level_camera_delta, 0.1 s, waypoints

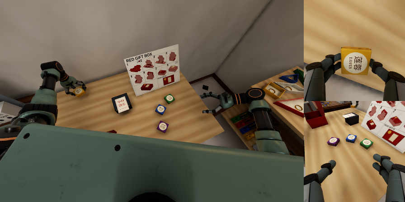R 336 586 285, -80 59 11, 13 -1 99, 90, tips 0 -54 146, 12 53 147, -12 53 147. L -559 655 427, 0 100 0, -69 0 -72, 61, tips 0 41 146, 12 -36 147, -12 -36 146. Base. Camera 738, 0 89 46, 100 0 0

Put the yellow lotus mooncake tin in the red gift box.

R501500499500500500499t500500500i500500500m500501500 L574362467506515500485t500483498i500514498m500514498 B500500500
